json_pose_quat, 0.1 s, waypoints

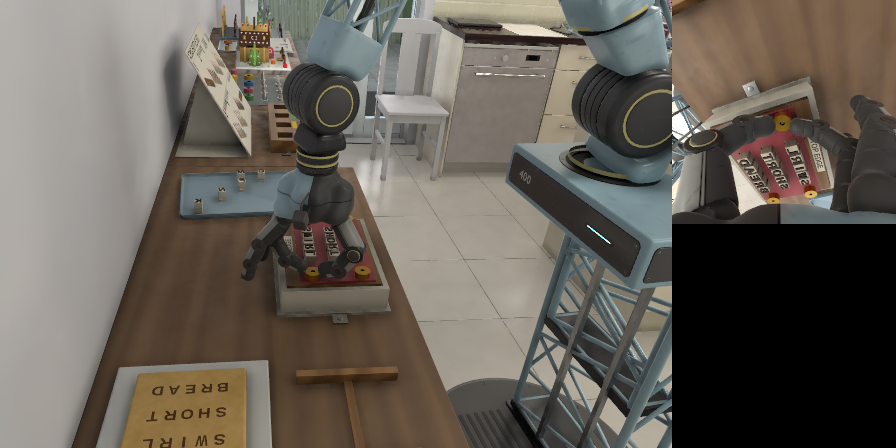R 573 23 65, 0 1 -100, 89 -46 0, 17, tips 0 -23 159, 30 95 176, 0 17 161, -30 95 176. Base. Camera 728 715 545, -23 -84 -48, -97 23 7
{"arm": {"position": [0.573, 0.023, 0.065], "rotation": [0.003, -0.853, -0.521, -0.003], "gripper": 0.017, "thumb": [0.000, -0.023, 0.159], "index": [0.030, 0.095, 0.176], "middle": [0.000, 0.017, 0.161], "ring": [-0.030, 0.095, 0.176]}, "base": [0.000, 0.000, 0.000]}

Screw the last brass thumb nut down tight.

{"arm": {"position": [0.572, 0.023, 0.064], "rotation": [0.003, -0.854, -0.520, -0.003], "gripper": 0.020, "thumb": [0.000, -0.025, 0.159], "index": [0.030, 0.095, 0.175], "middle": [0.000, 0.019, 0.161]}, "base": [0.000, 0.000, 0.001]}
